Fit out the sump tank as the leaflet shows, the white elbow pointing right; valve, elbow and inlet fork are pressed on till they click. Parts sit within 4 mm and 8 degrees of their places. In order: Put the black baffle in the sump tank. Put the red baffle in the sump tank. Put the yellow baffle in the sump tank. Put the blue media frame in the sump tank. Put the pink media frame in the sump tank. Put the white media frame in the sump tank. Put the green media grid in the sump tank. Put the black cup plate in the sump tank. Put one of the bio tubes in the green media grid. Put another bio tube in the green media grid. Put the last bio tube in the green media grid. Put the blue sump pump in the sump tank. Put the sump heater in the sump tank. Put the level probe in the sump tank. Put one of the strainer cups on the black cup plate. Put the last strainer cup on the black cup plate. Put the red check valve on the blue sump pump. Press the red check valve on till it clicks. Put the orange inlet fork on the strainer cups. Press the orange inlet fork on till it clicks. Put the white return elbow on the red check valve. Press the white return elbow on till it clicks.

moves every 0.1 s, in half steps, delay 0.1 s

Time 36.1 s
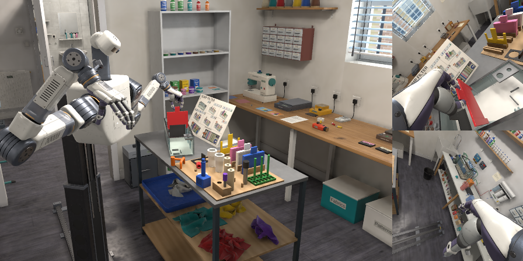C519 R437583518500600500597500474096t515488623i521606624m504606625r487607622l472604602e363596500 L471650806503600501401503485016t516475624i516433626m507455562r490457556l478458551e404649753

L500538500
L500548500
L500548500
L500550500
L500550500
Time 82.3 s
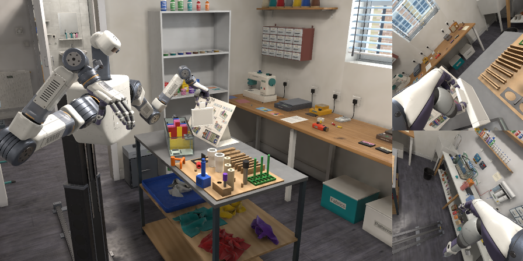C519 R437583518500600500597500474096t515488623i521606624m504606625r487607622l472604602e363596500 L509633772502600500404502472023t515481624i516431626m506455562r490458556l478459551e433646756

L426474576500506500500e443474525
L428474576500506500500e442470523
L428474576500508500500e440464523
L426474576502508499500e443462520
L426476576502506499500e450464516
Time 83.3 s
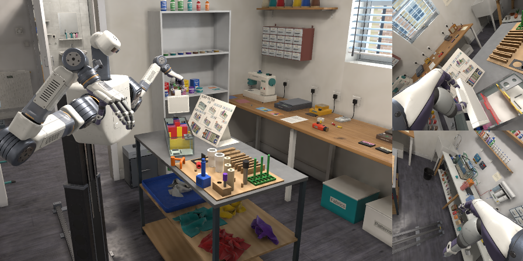C519 R437583518500600500597500474096t515488623i521606624m504606625r487607622l472604602e363596500 L471624811503600500401503483023t515481624i516431626m506455562r490458556l478459551e405630766

L489548512
L497552503
L500552500
L500548500
L500542500
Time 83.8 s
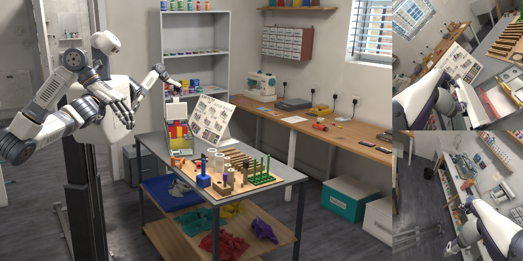C519 R437583518500600500597500474096t515488623i521606624m504606625r487607622l472604602e363596500 L469637813502600500401502484023t515481624i516431626m506455562r490458556l478459551e402636762

L500534500
L500524500
L500514500
hold
hold
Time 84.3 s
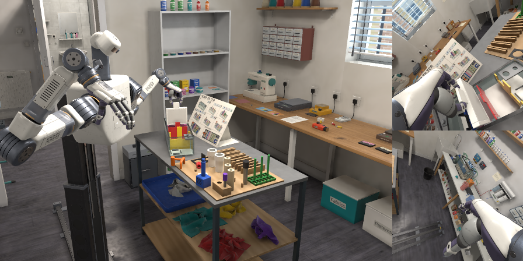C519 R437583518500600500597500474096t515488623i521606624m504606625r487607622l472604602e363596500 L469645813503600500401503484023t515481624i516431626m506455562r490458556l478459551e400640759

hold
hold
hold
L500502500
L500504500
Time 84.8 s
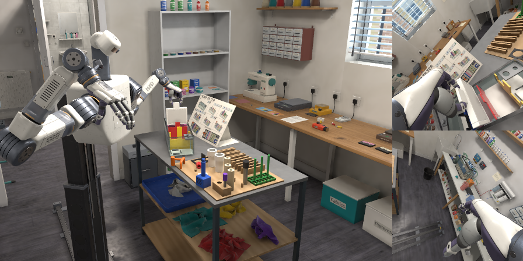C519 R437583518500600500597500474096t515488623i521606624m504606625r487607622l472604602e363596500 L469645813503600500401503484023t515481624i516431626m506455562r490458556l478459551e400640759

L502506499t502488498i501511497r500499500
L502508499501500497500
L498508501
L494506500
L496506499
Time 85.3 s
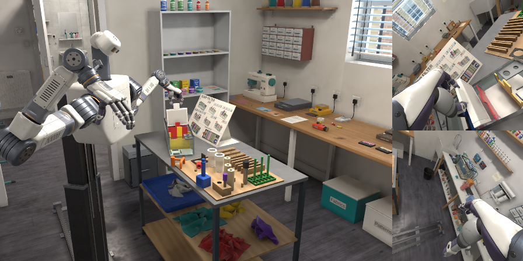C519 R437583518500600500597500474096t515488623i521606624m504606625r487607622l472604602e363596500 L469647813504600501401504484023t516481624i515431625m506455562r490457556l478459551e400641758

L500506500499498503500
L503506501
L504506501499500503500
L504506499
L504506499501500502500
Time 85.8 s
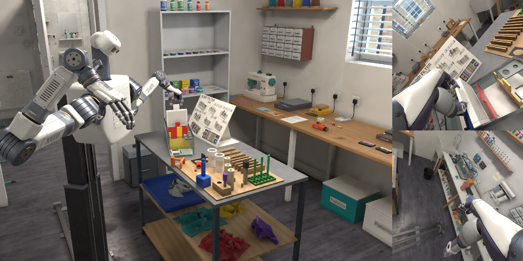C519 R437583518500600500597500474096t515488623i521606624m504606625r487607622l472604602e363596500 L469648813502600500401502484023t516481624i515431625m506455562r490457556l478459551e400641758

L504510501501500502500
L501500502500500500500
hold
hold
hold
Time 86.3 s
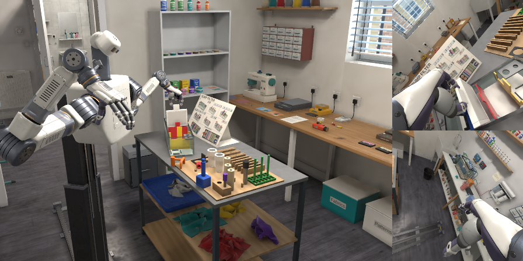C519 R437583518500600500597500474096t515488623i521606624m504606625r487607622l472604602e363596500 L469648813501600500401501483024t516482624i515432625m506455562r490457556l478459551e400641758

hold
hold
hold
L502494499
L502488499t500487498i501510498
L500484500
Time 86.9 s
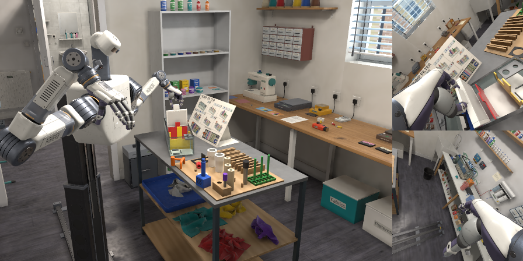C519 R437583518500600500597500474096t515488623i521606624m504606625r487607622l472604602e363596500 L469648813501600500401501483024t516482624i515432625m506455562r490457556l478459551e400641759

L498484501
L500490500
L500496500
hold
hold
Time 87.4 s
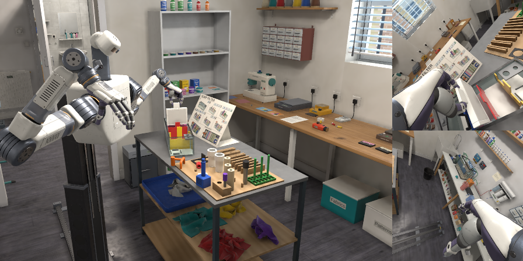C519 R437583518500600500597500474096t515488623i521606624m504606625r487607622l472604602e363596500 L469645813501600500401501483023t515481624i515431625m506455562r490457556l478459551e400640760

hold
hold
hold
hold
L500504500500502500500
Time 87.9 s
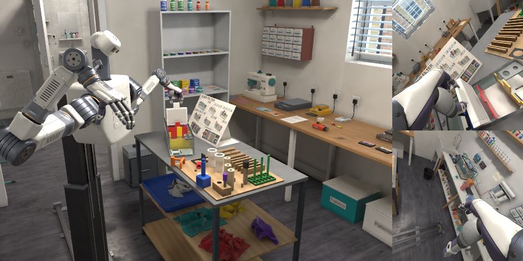C519 R437583518500600500597500474096t515488623i521606624m504606625r487607622l472604602e363596500 L469645813501600500401501483023t515481624i515431625m506455562r490457556l478459551e400640760

L502506499500504500500
L502506499
L498504501501502497500
L494506500
L493506498500500500500
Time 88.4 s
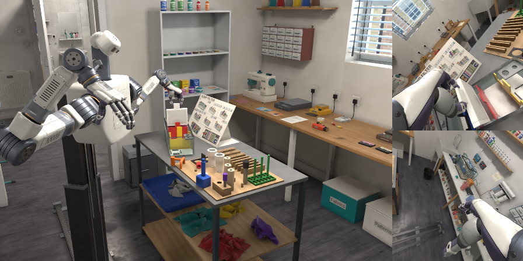C519 R437583518500600500597500474096t515488623i521606624m504606625r487607622l472604602e363596500 L469646813502600500401502486023t515481624i515431625m506455562r490457556l478459551e400640759

L499506498499500503500
L504506501
L505506503501500502500
L504508501501500504500
L502508499t499488498
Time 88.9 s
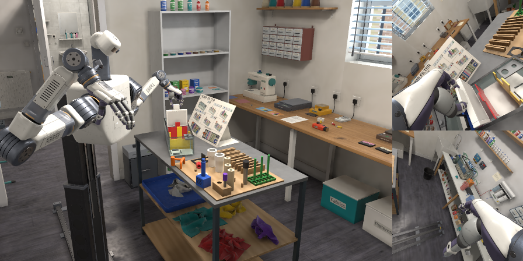C519 R437583518500600500597500474096t515488623i521606624m504606625r487607622l472604602e363596500 L469648813501600500401501486023t515481624i515431625m506455562r490457556l478459551e400641759

L502508499
L502508499498500501500
L502506499
hold
hold
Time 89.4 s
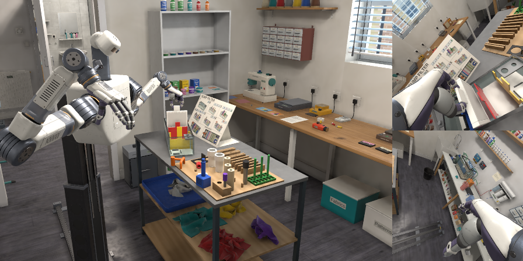C519 R437583518500600500597500474096t515488623i521606624m504606625r487607622l472604602e363596500 L470650813499600500401499486023t514481624i515431625m506455562r490457556l478459551e400641759

L500500500
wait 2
L500518500
L500538500
L501548502
L499548503500502500500
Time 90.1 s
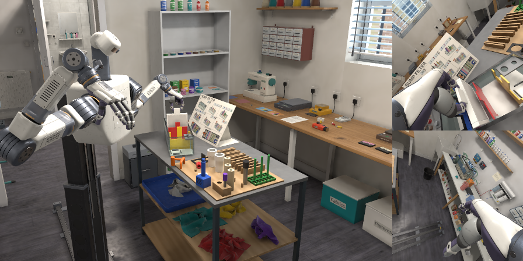C519 R437583518500600500597500474096t515488623i521606624m504606625r487607622l472604602e363596500 L470656813499600500401499486023t514481624i515431625m506455562r490457556l478459551e400643757

L498550501
L500550500
L500550500
L500548500
L500542500
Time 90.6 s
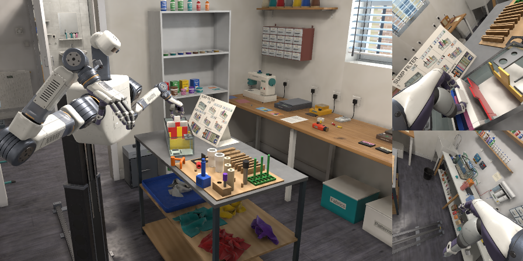C519 R437583518500600500597500474096t515488623i521606624m504606625r487607622l472604602e363596500 L470669813499600500401499487023t514481624i515431625m506455562r490457556l478459551e399647754

L501532502
L500524500
L500518500
L498510501
L498504501
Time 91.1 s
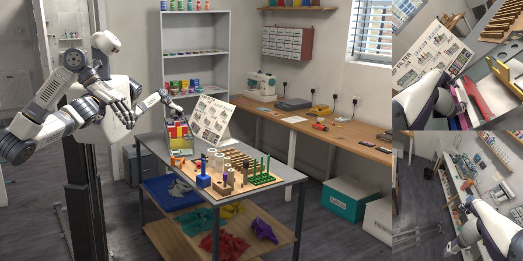C519 R437583518500600500597500474096t515488623i521606624m504606625r487607622l472604602e363596500 L470677813499600500401499487023t514481624i515431625m506455562r490457556l478459551e399650751

hold
hold
L500496500t500494499i501506499
L500490500t499500500i500501500
L500478500t500502500i500498500
L501464497t500504500i500496500
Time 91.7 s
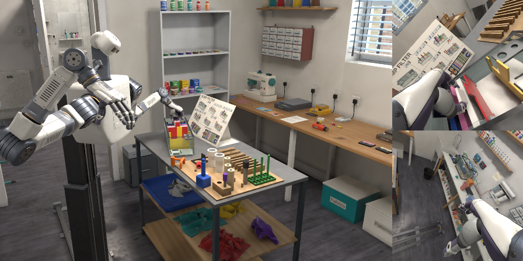C519 R437583518500600500597500474096t515488623i521606624m504606625r487607622l472604602e363596500 L470676814500600500401499486024t515482624i515430626m506455562r490457556l478459551e399650751

L511446488t500510500i500487500m500501503r500501502l500501501
L524436471t500521500i500476500m500501506r500502504l500501504
L544456448500496500500t501526499i501471499r500501503l500501503
L560486426500494500500t501518499i501480498m500500506r500501506l501501505
L568502416498494501500m500500506r500501505l501501504
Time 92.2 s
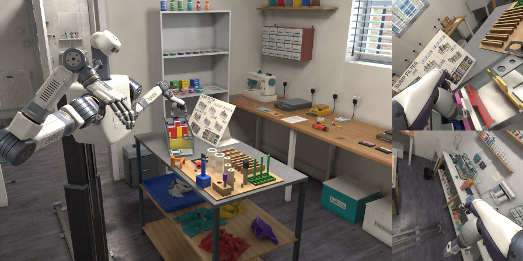C519 R437583518500600500597500474096t515488623i521606624m504606625r487607622l472604602e363596500 L475664807499600500401499485058t515503625i515405626m506456567r490459559l478460554e400648753

L569504415498494501500m500501505r500501505l501501504
L568504416500494500500r500500502
L569504415500494500500r500500502
L568504416499494498500r500500501l500500501
L568502416499494498500
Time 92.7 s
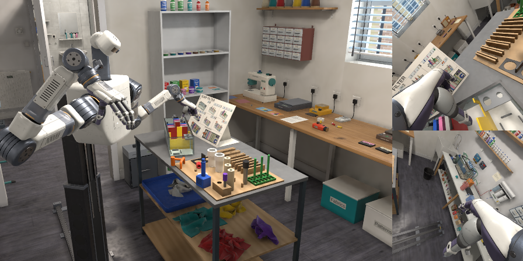C519 R437583518500600500597500474096t515488623i521606624m504606625r487607622l472604602e363596500 L494665784499600500402499479067t515511624i515400626m506457574r490460565l479461559e405653750

L568504416500494500500
L568504417500494500500
L568504417499492498500
L568502417499494498500
L568502416500494500500
